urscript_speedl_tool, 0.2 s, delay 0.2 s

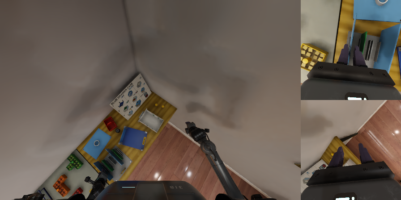R 311 847 100, 9 93 36, 26 33 -91, 48. L -386 961 -245, -34 90 26, 62 0 79, 19. Base. Head 0 69. Camera 1846, 0 93 36, 100 0 0

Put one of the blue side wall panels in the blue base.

speedl(in_tool([0.000, 0.000, 0.000, 0.00, 0.00, 0.00]), a=5) # right
rq_move(125) # right
speedl(in_tool([0.000, 0.000, 0.000, 0.00, 0.00, 0.00]), a=5) # left
rq_move(254) # left
set_base([0.000, 0.000, 0.00])
set_head([0.00, 0.00])
